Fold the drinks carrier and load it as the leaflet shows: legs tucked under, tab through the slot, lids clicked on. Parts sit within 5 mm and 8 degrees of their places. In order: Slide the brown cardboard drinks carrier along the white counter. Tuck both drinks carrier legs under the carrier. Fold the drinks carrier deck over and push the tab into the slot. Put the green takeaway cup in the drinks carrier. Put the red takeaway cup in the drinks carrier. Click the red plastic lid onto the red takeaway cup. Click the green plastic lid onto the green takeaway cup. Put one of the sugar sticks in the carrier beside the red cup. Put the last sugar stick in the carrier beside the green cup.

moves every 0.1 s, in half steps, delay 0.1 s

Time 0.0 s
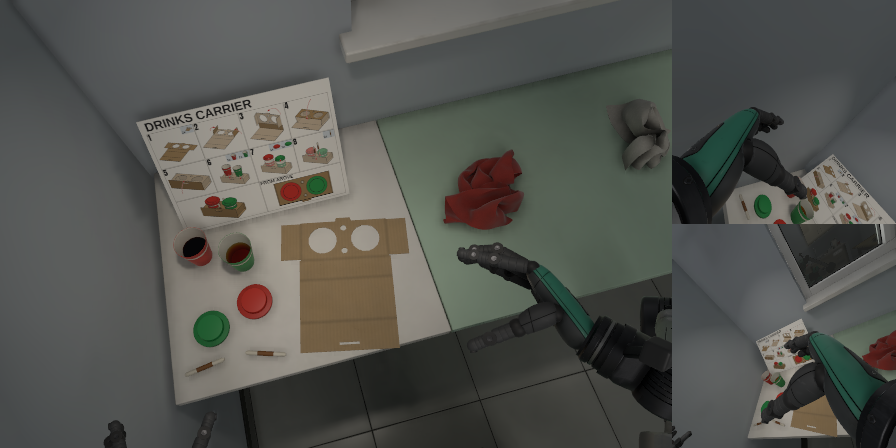C564 R534644293405532502500495600096t515488623i521606624m504606625r487607622l472604602e628695294 L434659256485521597598517511096t515512623i521394624m504394625r487393622l472396602e443726172

hold
R500494498 L500494498
R502482496e490492497 L502482496e507496515
R504468494502500500500e486484493 L502468494502500500500e514490523
R505456492e491472487 L504456494e519478519
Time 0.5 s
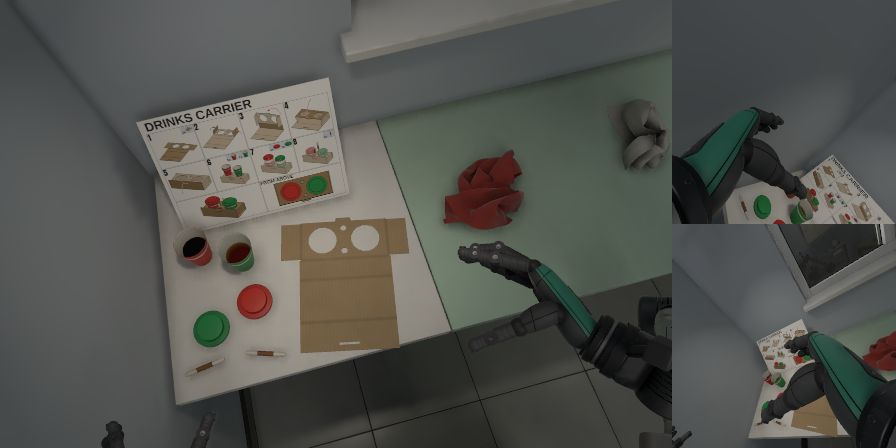C564 R534641292405532502500495600096t515488623i521606624m504606625r487607622l472604602e627695294 L434656255486521597598517511096t515512623i521394624m504394625r487393622l472396602e444725174

R502452494e493466485 L504452496e519470517
R500444496e489458485 L502442496e519460521
R500446500e491458485 L500444498500500500500e519458519
R500452502e497462484 L500450500e519462513
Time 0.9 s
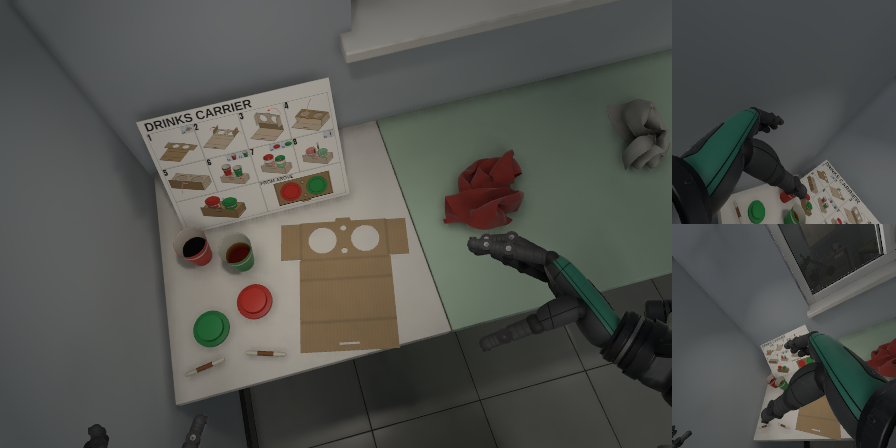C564 R535630291405532502500494600096t515488623i521606624m504606625r487607622l472604602e625687291 L435644254486520597598517511096t515512623i521394624m504394625r487393622l472396602e447718178

R500456500e501464484 L500456502e520466507
R500458500e501464484 L500458500e520466505
R500458500e501466484 L500458500e520466505
R500458500e499464484 L500458500e520464505
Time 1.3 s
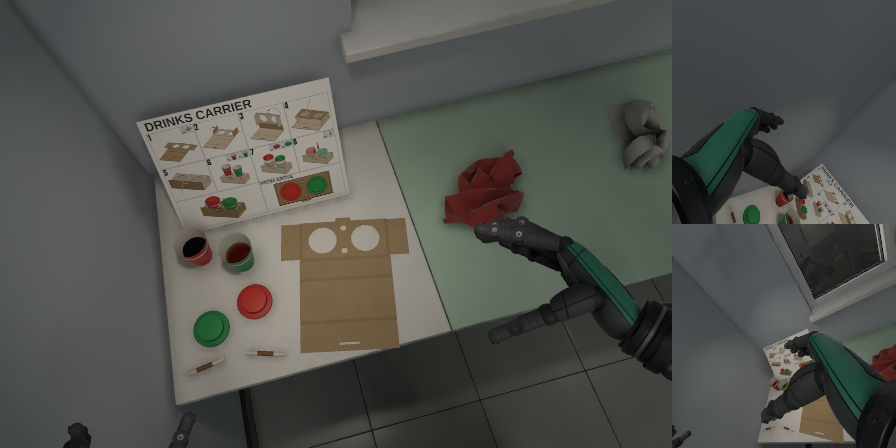C564 R535621291405532502500494600096t515488623i521606624m504606625r487607622l472604602e624679288 L434635254486520597598517511096t515512623i521394624m504394625r487393622l472396602e451710180

R500458500e499464486 L500458502e520464507
R500460502e499466486 L500460502e519466509
R500460502e499466486 L500460502e520466507
R500460502e497466486 L500460502e521466510
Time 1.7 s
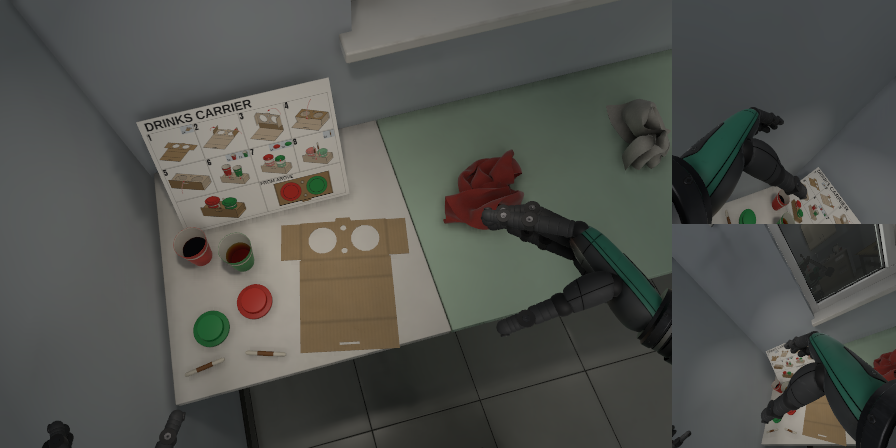C564 R535612291405532502500494600096t515488623i521606624m504606625r487607622l472604602e624671284 L434626255486520597598517511096t515512623i521394624m504394625r487393622l472396602e455703182

R500460502e495466486 L500460502e521466510
R498460502e493468487 L500462500e523466512
R498462504e491470487 L500462502e525466516
R498466504e491474487 L498466502498500500500e529470518
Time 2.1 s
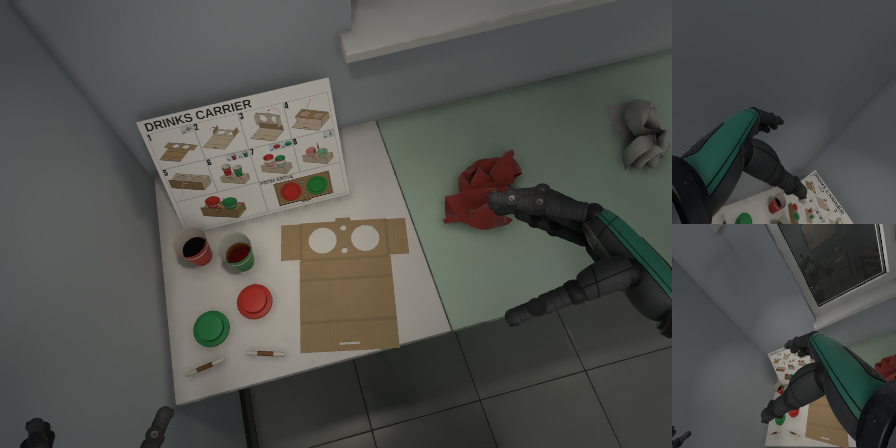C564 R535603292405532502500494600096t515488623i521606624m504606625r487607622l472604602e623664282 L434618255486520597598517511096t515512623i521394624m504394625r487393622l472396602e460695184

R500476504498500500500e495480486 L498474504e531476512
R500488502e491492489 L500486502e529490516
R500496502e488502495 L500496502e521500517
R498502502
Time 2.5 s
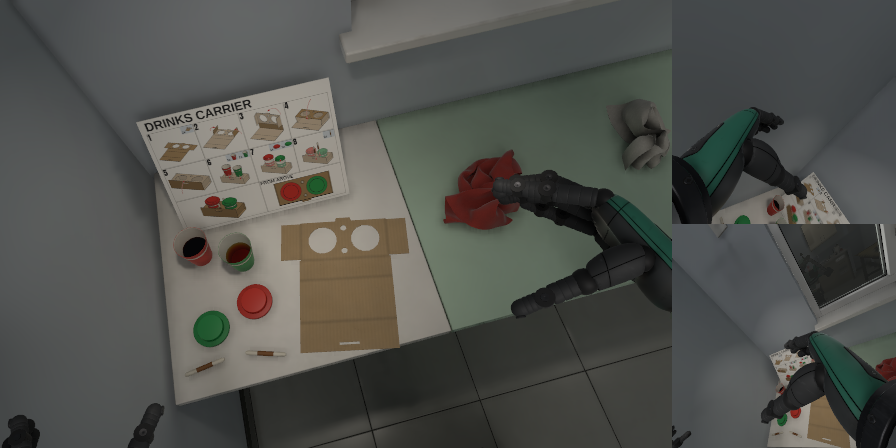C564 R535599292405532502500495600096t515488623i521606624m504606625r487607622l472604602e621660279 L434613255486521597598517511096t515512623i521394624m504394625r487393622l472396602e466691187

hold
hold
hold
B501500499
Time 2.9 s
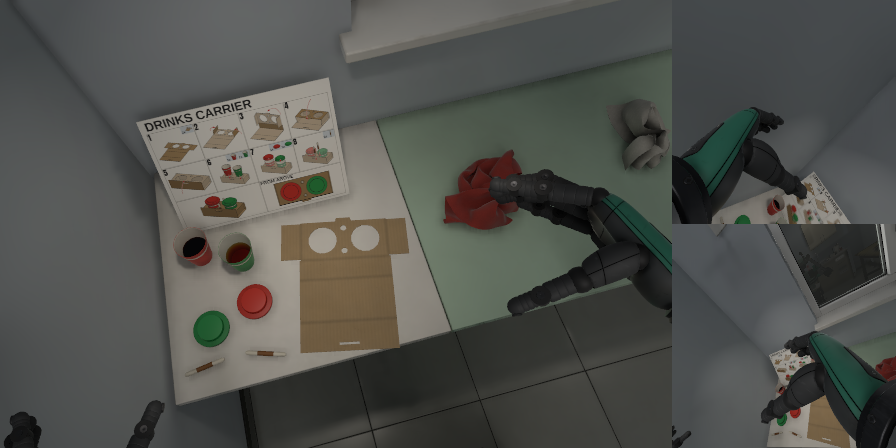C564 R534599293405532502500495600096t515488623i521606624m504606625r487607622l472604602e620660279 L434614256486521597598517511096t515512623i521394624m504394625r487393622l472396602e467691189

B505499497
B512499493
B520498489
B526497485
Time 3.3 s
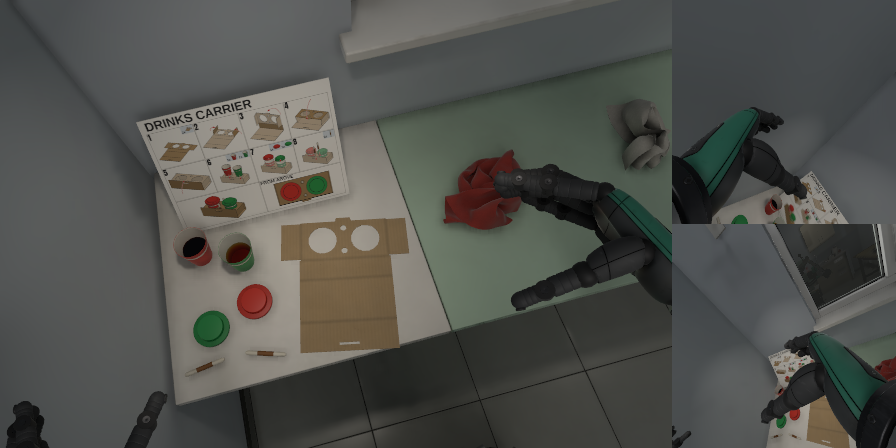C564 R535599295405532503501495600096t515488623i521606624m504606625r487607622l472604602e620660281 L434613260487520597598517509096t515512623i521394624m504394625r487393622l472396602e467691192

B530497482
L502500504 B534497479
B538496477
B539495476
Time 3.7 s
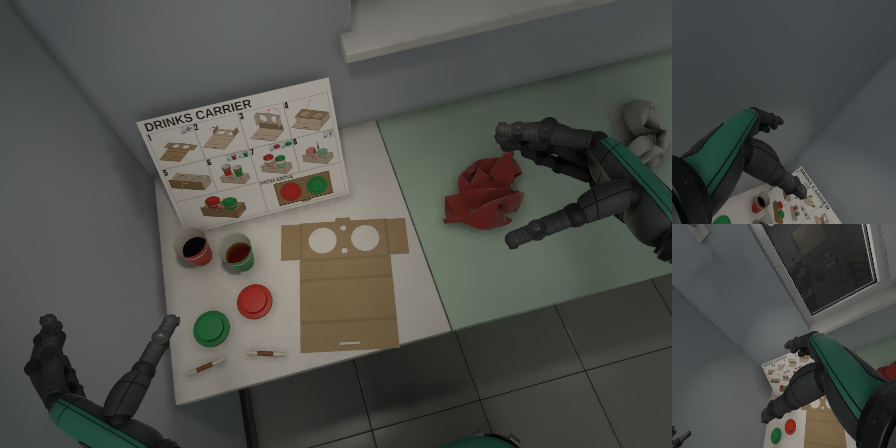C564 R537599311406532508507495600096t515488623i521606624m504606625r487607622l472604602e622660290 L435614281492521598598517504096t515512623i521394624m504394625r487393622l472396602e464691209

B539495476
B539496477
B537496478
B532496480
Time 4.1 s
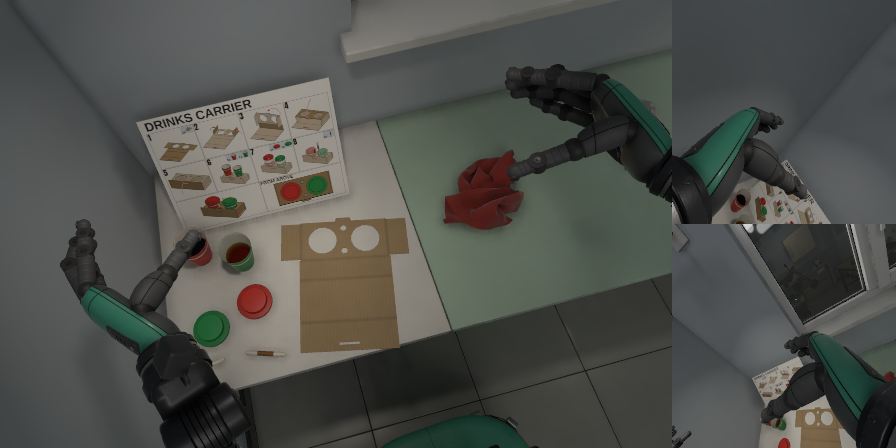C564 R542599329406532515514495599096t515488623i521606624m504606625r487607622l472604602e625660302 L437614307499521598598517497096t515512623i521394624m504394625r487393622l472396602e461691232

B527497484
B522498487
B516499491
B509499495
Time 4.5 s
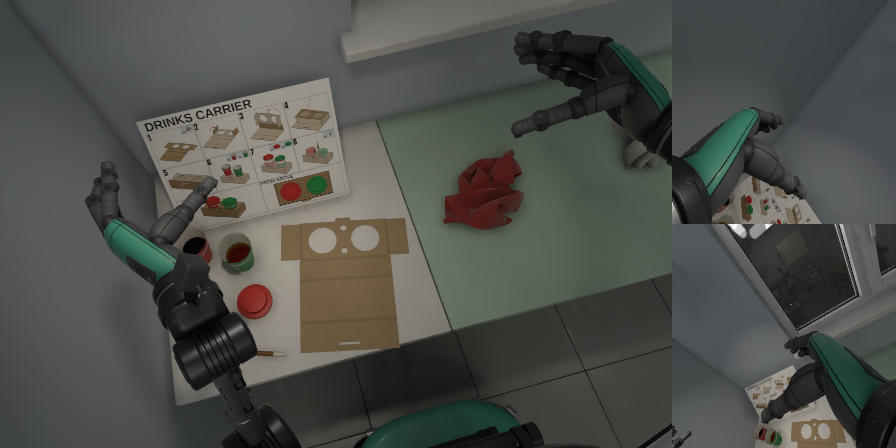C564 R545599341407532519518495598096t515488623i521606624m504606625r487607622l472604602e627660311 L440614323504521598598517493096t515512623i521394624m504394625r487393622l472396602e460691249

hold
hold
hold
hold
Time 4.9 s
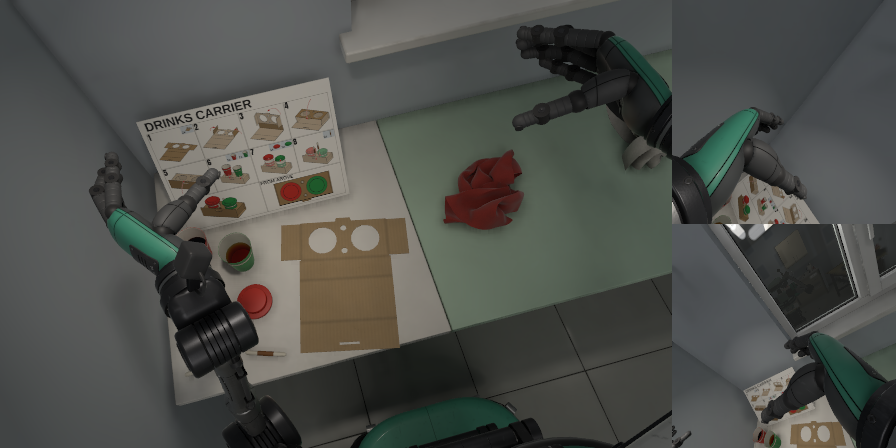C564 R546599342407532519519495598096t515488623i521606624m504606625r487607622l472604602e628660312 L440613325504521598598517492096t515512623i521394624m504394625r487393622l472396602e460691253

hold
hold
hold
hold
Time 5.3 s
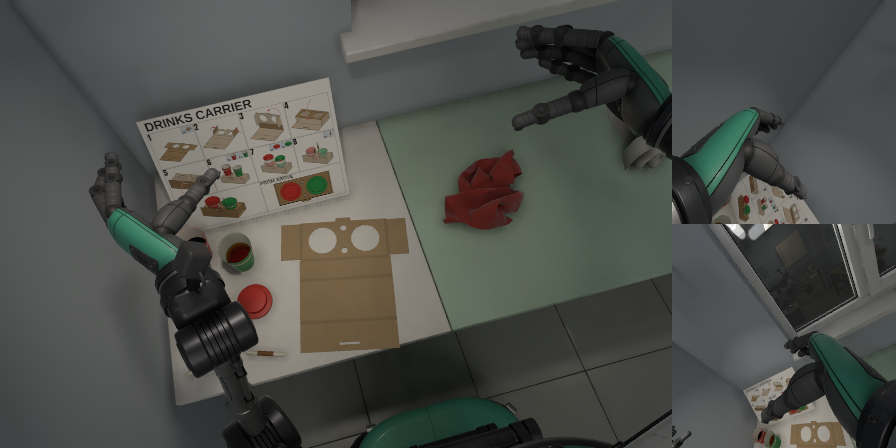C564 R546599342407532519519495598096t515488623i521606624m504606625r487607622l472604602e628660312 L440614325504521598598517492096t515512623i521394624m504394625r487393622l472396602e460691253

hold
Li499500500m500507500r500502500
Li497500500m500533494r500520501l501508504
Li495500500m501555473r501551487l503537506
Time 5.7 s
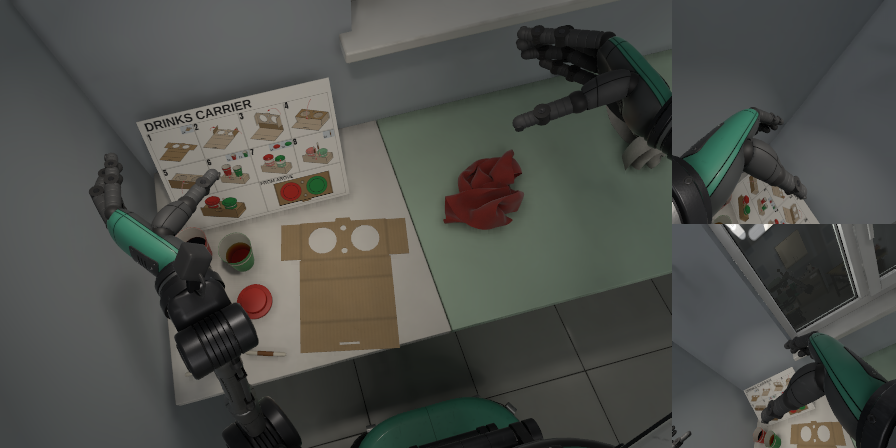C564 R546599342407532519519495598096t515488623i521606624m504606625r487607622l472604602e628660312 L440614325504521598598517492096t515512623i521394624m504399625r487395622l472396602e460691252

Li495500500m502550457r502562457l507561486
Lm502527461r502541448l506553460
Lr502514463l504526456
Lm500502493r501501487l500503474
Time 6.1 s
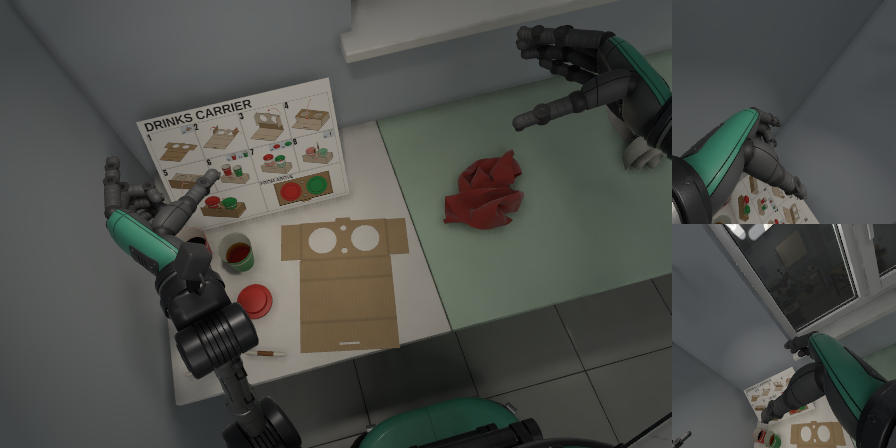C564 R546599342407532519519495598096t515488623i521606624m504606625r487607622l472604602e628660312 L440614325504521598598517492072t515512623i515395624m506456581r489460575l479461578e460691253

Lm500500495l500500492
Lr500500496l501499495
hold
Lr500500498l500499497
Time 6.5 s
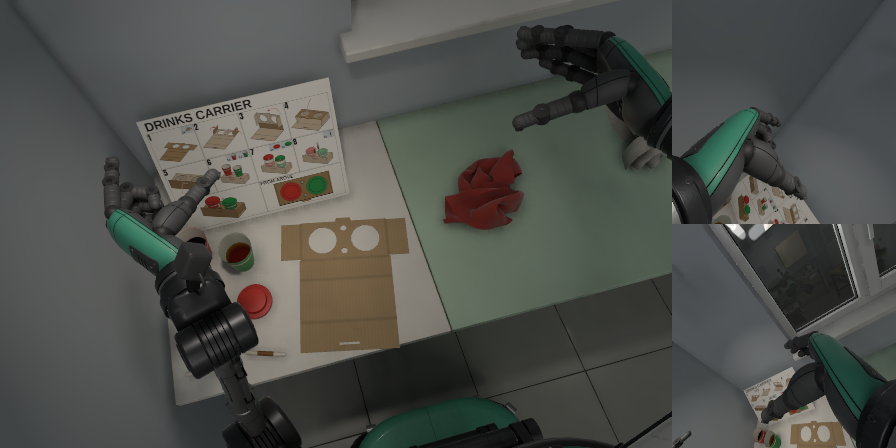C564 R546599342407532519519495598096t515488623i521606624m504606625r487607622l472604602e628660312 L440614325504521598598517492072t515512623i515395624m506456575r490460567l479461561e460691253

hold
Rm500497500
Ri498500500m500480498r500487501l500497502 Lr500499500
Ri496500500m500453483r500460494l502476507
Ri495500500m502445459r502439468l506444494
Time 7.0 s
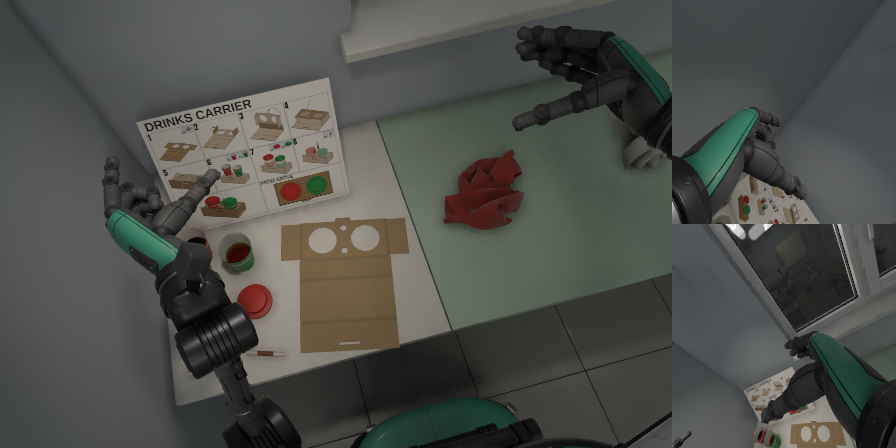C564 R546599342407532519519495598096t515488623i520606624m504592624r487598622l472602604e628660312 L440614325504521598598517492072t515512623i515395624m506456575r490460566l479461559e460691253

Rm503462455r503450451l507440465
Ri498500500m502486468r502476458l504463454
Rl501492468
Rr500500494l500501486
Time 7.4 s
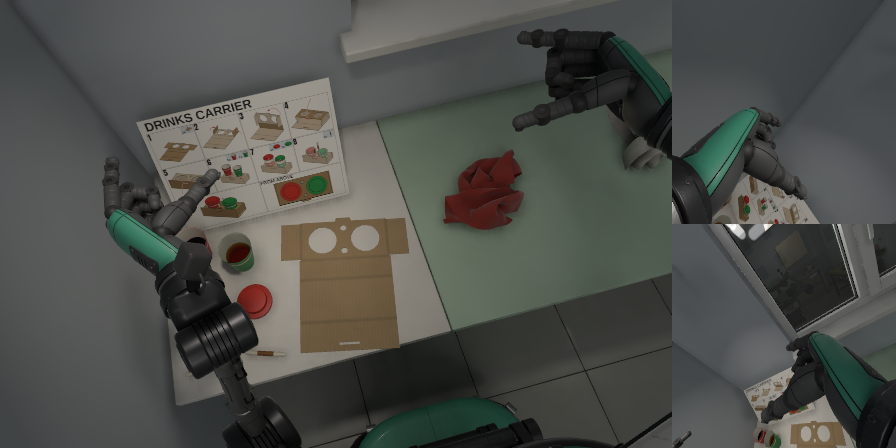C564 R546599342407532519519495598072t515488623i516605624m506544576r490539574l478537568e628660312 L440614325504521598598517492072t515512623i515395624m506456575r490460566l479461559e460691253

Rr501500498l500501496
Rr500501495l501500497
hold
R500502500t500503501i500498501 L502502500t500497501i500508502
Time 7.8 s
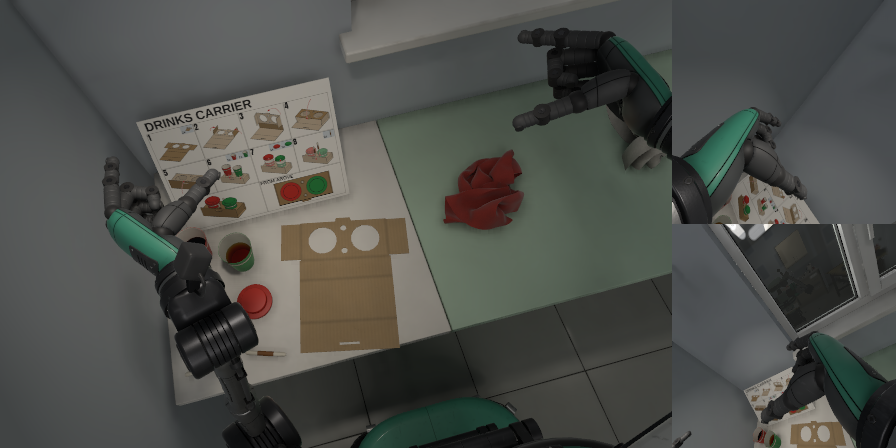C564 R546599342407532519519495598072t515488623i515606624m506544575r490540568l479539560e628660312 L440614325504521598598517492072t515512623i515395624m506456575r490460566l479461559e460691253

R493514508500500496500t500508502i500492502 L505510508494504506500t500492502i500514502
R485532515501498490500t500511501i500488501 L511522519485510511500t500489501i500516497
R474558528503496482500t500512500i500489500 L518540531477516520500t500488500i500512493
R465580538504496476500t500509498i500493498 L525558540470522526500t500491498i500510486
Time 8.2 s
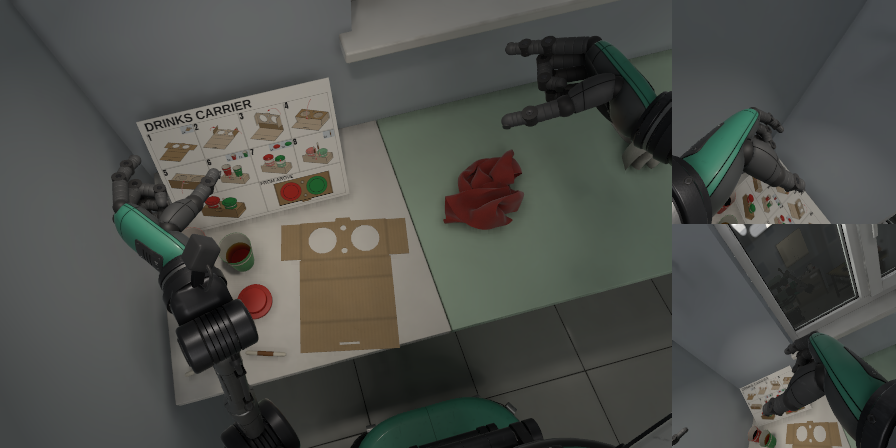C564 R544604344409536519517493598057t515497625i515594627m506544575r490540566l479539560e628661312 L442617327507528596597522486054t515502625i515412623m506456575r490460566l479461559e460691252

R457596539504494470500t500509493i500492490 L533572544464528532500t500491493i500505491
R455604535504494468500t500512486i500488483 L535582545461530535500t500488485i500503492
R458610529504492468500t501511491i500493495 L535588541461534535500t501489489i500501500
R458612523504490468500t500510497i500492499m500500497r500500498l500501498e503522492 L536592535463536536500t500492501i501509496m500500498r500500498l500500499
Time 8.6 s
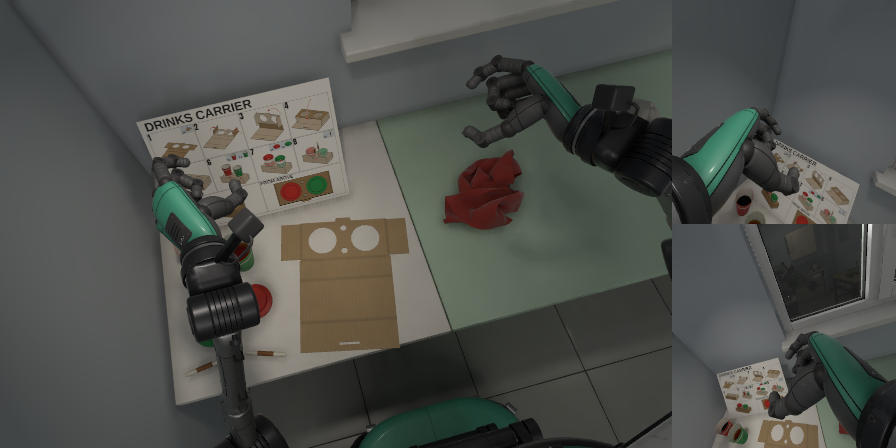C564 R535625352418555516511487599035t516512615i516580613m506544575r490540566l479539560e628667311 L449634336515555582584537460035t516488614i515419611m506456575r490460566l479461559e457692246

R461614519504490468500t500501495i500499495m500499500r500500499l500501500e502520494 L536596529463538536500t500502500i501502496m500500499r500500499l500501500
R461614511504488468500t499503496i500497497m500499500l500500499e496520494 L536598525466540534500t499500498i500500501
R462618505504486468500t500509495i501493498m500500498r500501498l500500498e492524493 L537602521468544534500t500501492i500497499m500500501r500500501l500500501
R462614497504486468500t500498500i500502500m500500501r500500501l500499501e490520493 L535602514470544532500t500499494
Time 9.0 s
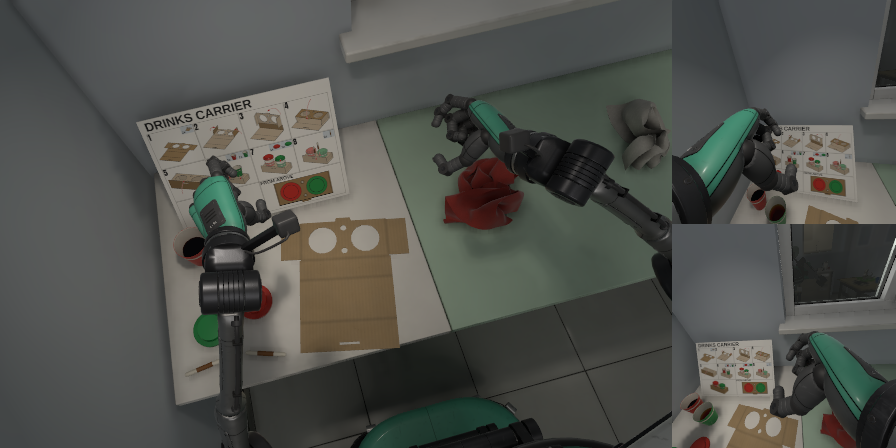C564 R527651355432572512499483599027t515518610i516576612m506543574r490540565l479539559e628672309 L457656342518578560558540430031t516485612i516422610m506456574r490460565l478461559e454693240

R465618492504484466500t500502500i500497497m500500499r500500499l501500500 L534606506470546530500
R467616486506482466500t500493498i499507497m500500502r500500502l500500502 L532606500472548528500
R467618478506482468500t500499500i500501500m500501500r500501500l501500500 L530608496476550528500
R468616472504480468500t500496498i500504498m500500501r500500501l500500501 L529608490478550525500
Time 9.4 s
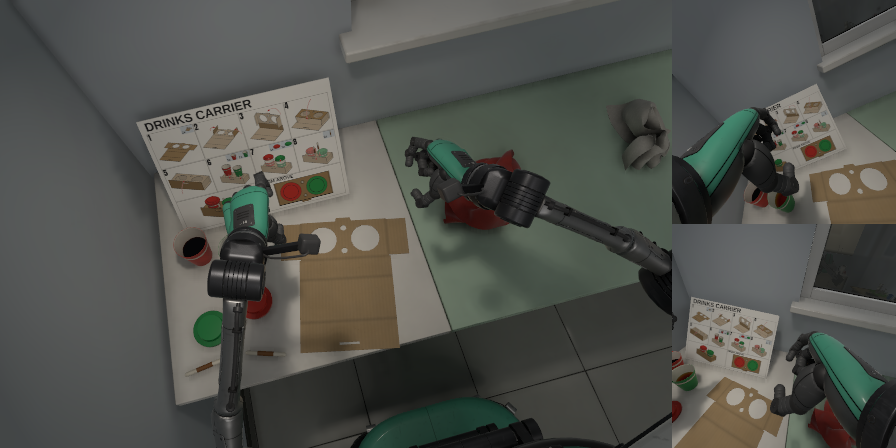C564 R521676353450586508483481597027t516518608i516576609m506543574r490540566l479539559e625677308 L464679342515592535522532408031t516485607i516422608m506456574r490460566l478461560e451692235

R470612466504478466500e482514497 L527606484480550523500
R471612460506476466500e482514497 L527606480483550521500
R471610452506474468500e478516494 L526604474485552517500
R474608446504472468500e474518492 L522602469487550515500
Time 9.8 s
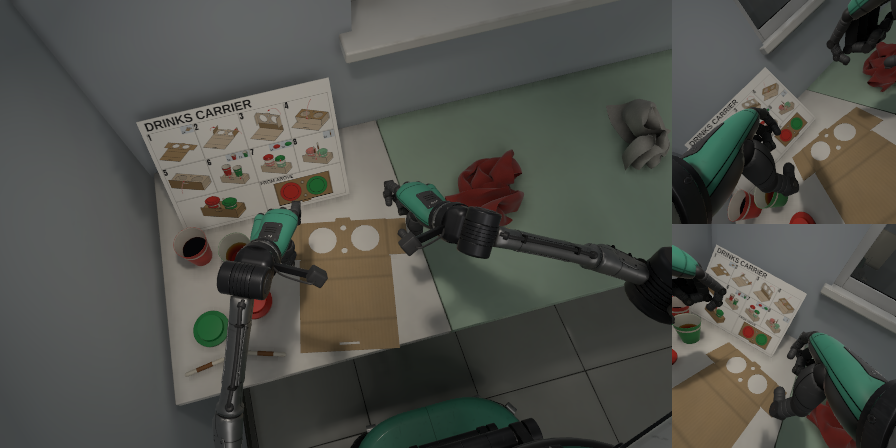C564 R515701345471596505462484591030t516516607i516578608m506543574r490540566l479539560e621681307 L469702338509598517483519403031t516485607i516422608m506456574r490460566l478461560e450693231

R474600442506472470500e472516492 L520596467491548511500
R478590444506474472500e472516494 L518588469491544509500
R483566455503480480500 L512564475494532506500
R490542469503486486500 L509542483498522504500
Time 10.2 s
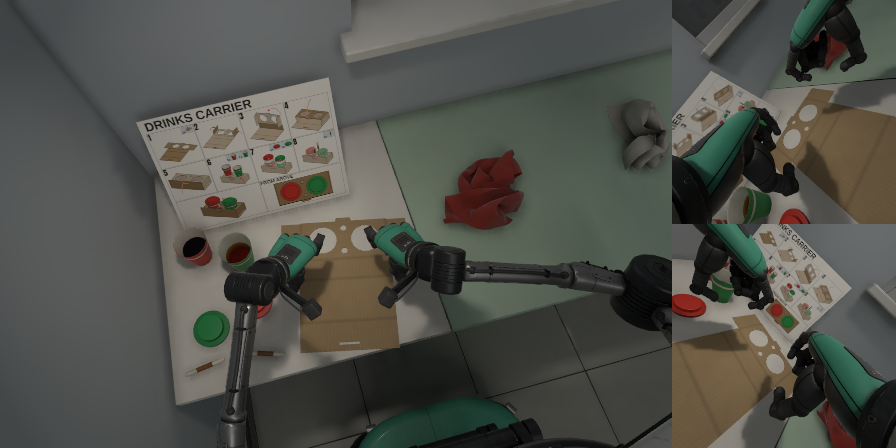C564 R511722334491599506443490581031t516515607i516578608m506543574r490540566l479539560e616684305 L473722331505600508450509414031t516485607i516422608m506456574r490460566l478461560e451694227

R495520484 L505520490
R498508494500498498500 L502508496500504500500
hold
L500498500
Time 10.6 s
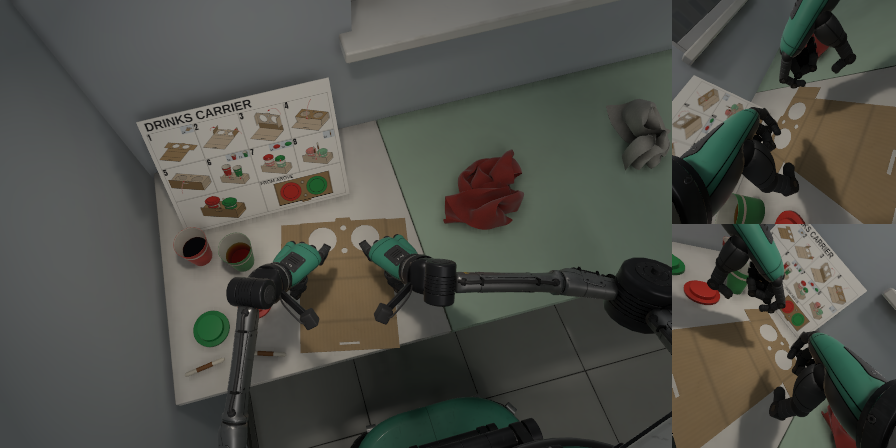C564 R510726331495600506439492579031t516515607i516578608m506543574r490540566l479539560e614686305 L474726330505600507444508417031t516485607i516422608m506456574r490460566l478461560e451695226

hold
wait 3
R500514500 L500514500
R500534502 L500534502
R500560502 L500558504
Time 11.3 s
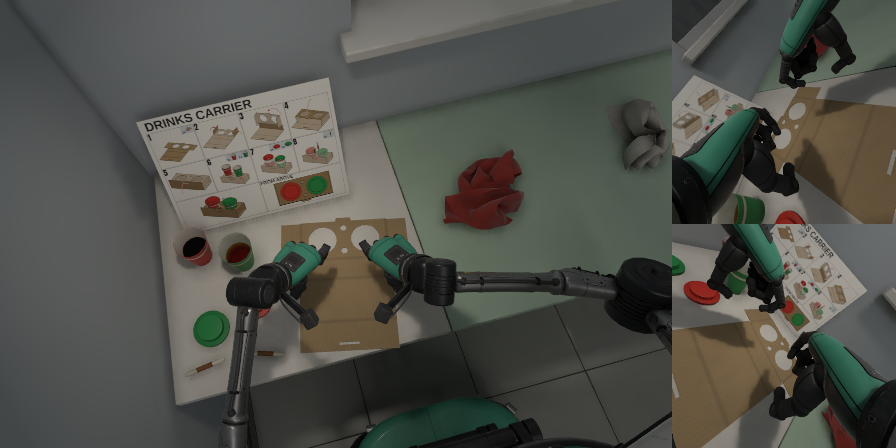C564 R510727331495600506439492579031t516515607i516579608m506543574r490540566l479539560e613686304 L474727330505600507444508417031t516485607i516422608m506456574r490460566l478461560e451695226

R498578502500498500500 L498572504
R498586504e495522484 L496580504
R500582504e493520485 L498578504500500502500
R500570502 L500566504
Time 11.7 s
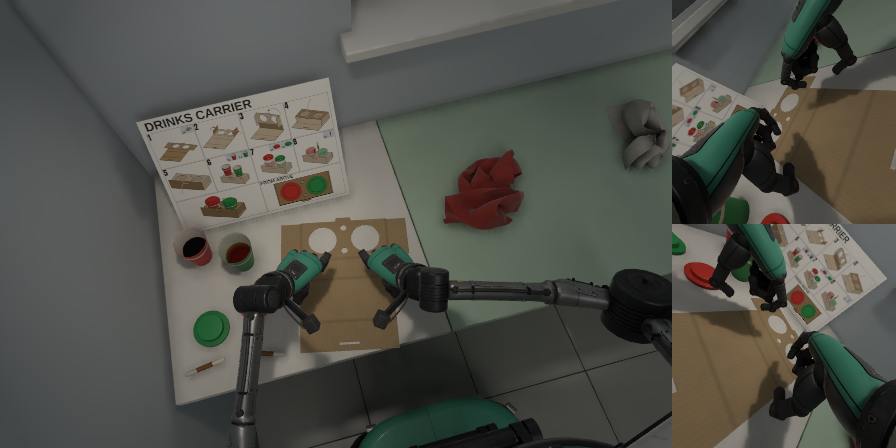C564 R509742332495600506438492578031t516515607i516579607m506543574r490540566l479539560e613691301 L473741330505600507444508417031t516485607i516422608m506456574r490460566l478461560e454699225

R500556500 L500550502
R500534500 L500532500500500500500
R500518500 L500518498
R500506500 L500508500
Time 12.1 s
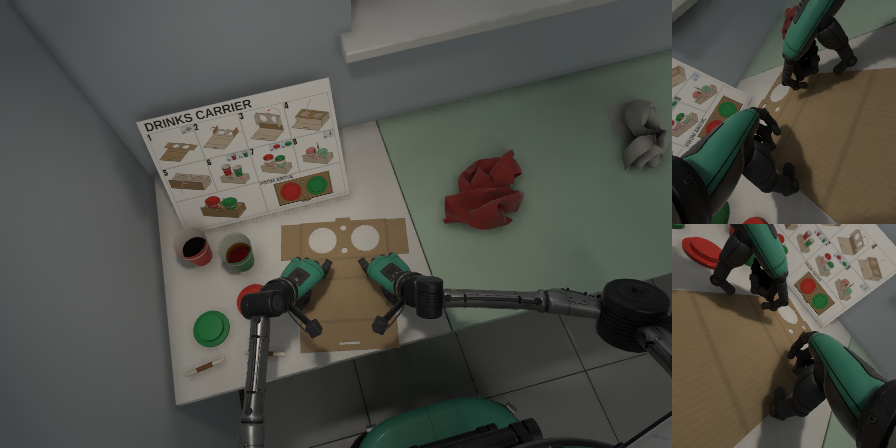C564 R509754332495600506438492578031t516515607i516579607m506543574r490540566l479539560e611695298 L473752331504600506444507417031t516485607i516422608m506456574r490460566l478461560e457702226

L500502500
hold
hold
R502502500 L500500498
R502508502500502498500 L498510498
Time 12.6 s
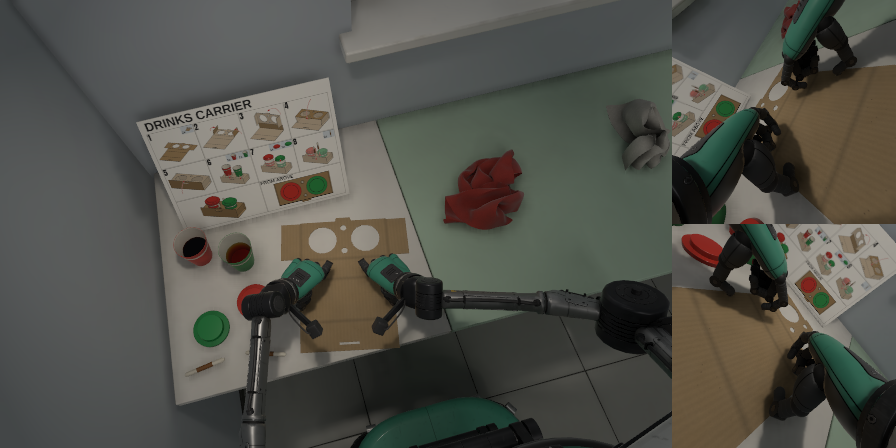C564 R509755332495600506438492578031t516515607i516579607m506543574r490540566l479539560e611695298 L473753331504600506444507417031t516485607i516422608m506456574r490460566l478461560e458702226

R502514502 L498518498
L500518498
R500502500 L500512500
L500506500
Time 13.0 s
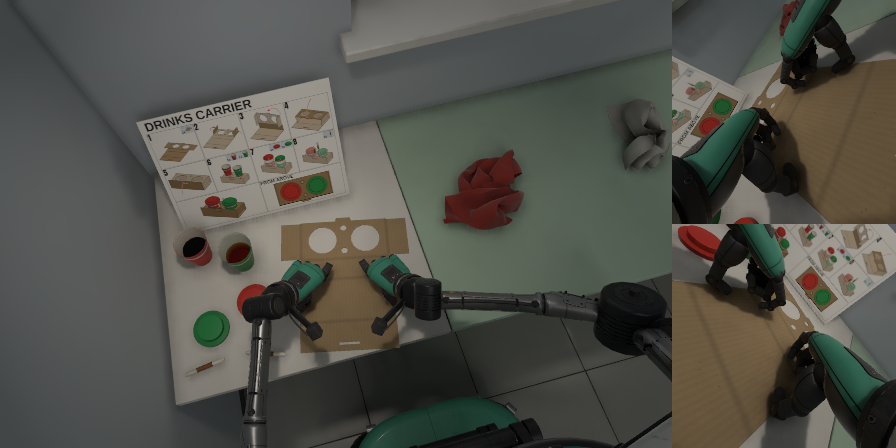C564 R510757332496600506439493579031t516515607i516579607m506543574r490540566l479539560e611695298 L473756331504600506444507417031t516485607i516422608m506456574r490460566l478461560e458703226

R502502500 L500506500
R504504500 L506506496500498500500
R508506501500498500500 L512506495500496500500
R516506499500494500500 L523506490500492498500
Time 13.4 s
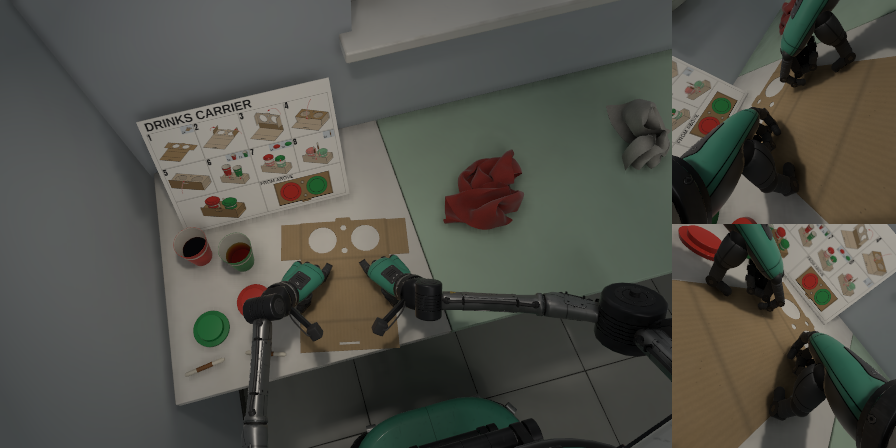C564 R510757332496600506439492579031t516516607i516579607m506543574r490540566l479539560e611696297 L473757330504600506445507417030t515484607i516422608m506456574r490460566l478461560e459703226

R526506500500490500500 L533506484500490498500
R536506499500488500500 L542506479500488500500
R544506499500488500500 L546506477500486500500t503501500
R546506497500486500500 L546506477500486498500
